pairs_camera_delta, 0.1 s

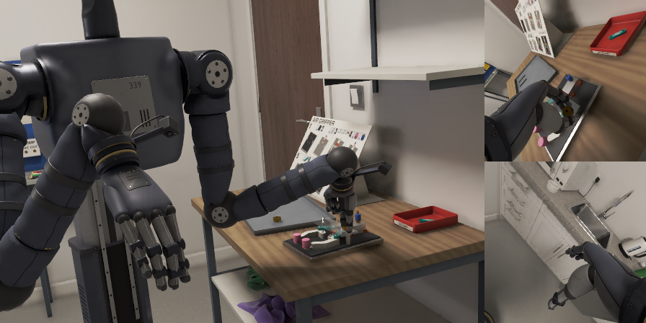R -114 138 676, 9 97 21, 60 11 -79, 96, tips 15 -12 123, 21 106 124, 4 106 125, -13 107 122, -28 104 102. L 277 167 1302, 10 97 21, -9 22 -97, 17, tips 17 -29 124, 23 -60 126, 6 -62 125, -10 -43 56, -22 -42 51. Base. Camera 524, -9 -97 -20

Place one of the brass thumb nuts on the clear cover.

R: position x=+0 y=-1 z=+1 rotation rx=-0.1 ry=+0.0 rz=-0.1 | L: position x=-1 y=+0 z=+1 rotation rx=+2.5 ry=+26.6 rz=+5.6 grip=-15 thumb thumb_x=-1 thumb_y=-19 thumb_z=-7 index index_x=-2 index_y=+10 index_z=-4 middle middle_x=+0 middle_y=+8 middle_z=-3 ring ring_x=+0 ring_y=+0 ring_z=+0 little little_x=+0 little_y=+0 little_z=+0 | base forward=+0 left=+0 turn_left=+0.0
